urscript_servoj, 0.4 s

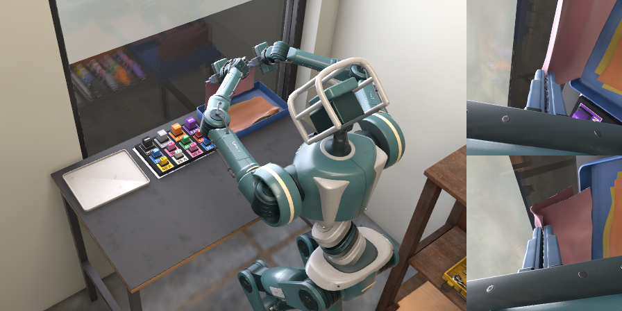R joints 91 34 -83 74 -122 61 -46, 711 -207 171, 73 3 -68, -68 -2 -73, 2. L joints 99 0 -96 54 59 -66 -25, 703 -14 173, 73 3 -68, -68 -2 -73, 2. Torso joints 250. Base. Camera -753 961 1493, 57 -43 -70, -57 -82 3
servoj([1.5920, 0.5973, -1.4505, 1.2915, -2.1281, 1.0654, -0.7991]) # right
rq_move(250) # right
servoj([1.7255, 0.0010, -1.6830, 0.9459, 1.0319, -1.1472, -0.4393]) # left
rq_move(250) # left
set_torso([0.250])
set_base([0.000, 0.000, 0.0000])

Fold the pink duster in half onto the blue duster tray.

servoj([1.5866, 0.5932, -1.4538, 1.2880, -2.1481, 1.0547, -0.7807]) # right
rq_move(255) # right
servoj([1.7194, 0.0023, -1.6869, 0.9467, 1.0196, -1.1365, -0.4314]) # left
rq_move(255) # left
set_base([0.000, 0.000, 0.0001])
